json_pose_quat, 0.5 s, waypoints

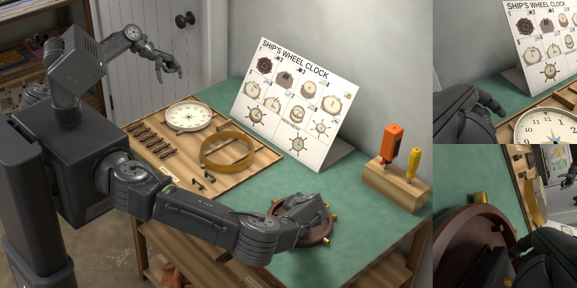R 522 -352 830, 49 -1 -87, 3 100 1, 34, tips 13 7 105, 13 71 105, 5 38 53, -8 35 47, -18 35 43. L 624 349 928, -18 -59 -79, -96 29 0, 41, tips 13 -3 105, 13 -76 105, 6 -37 62, -9 -33 55, -18 -33 50. Base. Camera -446 -1074 2054, 52 58 -63, 74 -67 -1
{"right": {"position": [0.522, -0.352, 0.830], "rotation": [0.254, 0.018, 0.967, 0.001], "gripper": 0.034, "thumb": [0.013, 0.007, 0.105], "index": [0.013, 0.071, 0.105], "middle": [0.005, 0.038, 0.053], "ring": [-0.008, 0.035, 0.047], "little": [-0.018, 0.035, 0.043]}, "left": {"position": [0.624, 0.349, 0.928], "rotation": [0.263, 0.564, -0.759, 0.193], "gripper": 0.041, "thumb": [0.013, -0.003, 0.105], "index": [0.013, -0.076, 0.105], "middle": [0.006, -0.037, 0.062], "ring": [-0.009, -0.033, 0.055], "little": [-0.018, -0.033, 0.050]}, "base": [0.000, 0.000, 0.000]}

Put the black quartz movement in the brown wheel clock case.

{"right": {"position": [0.523, -0.352, 0.821], "rotation": [0.244, 0.010, 0.970, -0.003], "gripper": 0.019, "thumb": [0.013, 0.019, 0.104], "index": [0.014, 0.061, 0.105]}, "left": {"thumb": [0.013, -0.002, 0.104], "ring": [-0.009, -0.034, 0.055]}}
